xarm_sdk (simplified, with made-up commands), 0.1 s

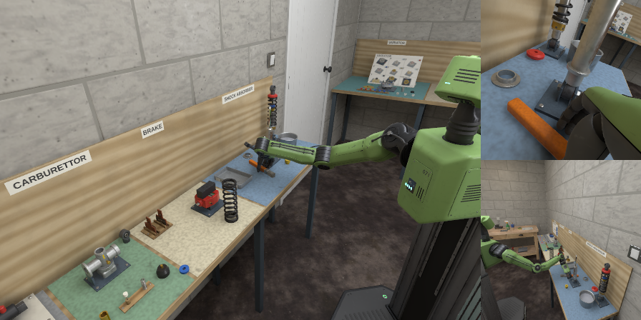R 445 -660 18, 19 -18 -97, -69 -73 0, 48, tips 15 15 124, 21 78 125, 4 78 125, -12 79 122. Base. Camera 710 594 768, -10 -87 -48, -99 14 -3
arm.set_servo_cartesian([445.1, -659.8, 18.3, -180.0, -14.8, -43.3])
arm.set_gripper_position(423)
arm.move_thumb(14.9, 15.4, 124.4)
arm.move_index(20.8, 77.8, 125.2)
arm.move_middle(3.7, 78.4, 125.2)
arm.move_ring(-12.1, 78.6, 121.6)
base.move(0.0, 0.0, 0.0)

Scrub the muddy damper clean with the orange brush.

arm.set_servo_cartesian([445.4, -660.0, 18.1, -180.0, -14.9, -43.3])
arm.set_gripper_position(328)
arm.move_thumb(14.9, 20.8, 124.4)
arm.move_index(20.8, 73.4, 125.2)
arm.move_middle(3.7, 73.1, 125.2)
arm.move_ring(-12.6, 74.1, 121.6)
base.move(-0.3, 0.0, 0.0)
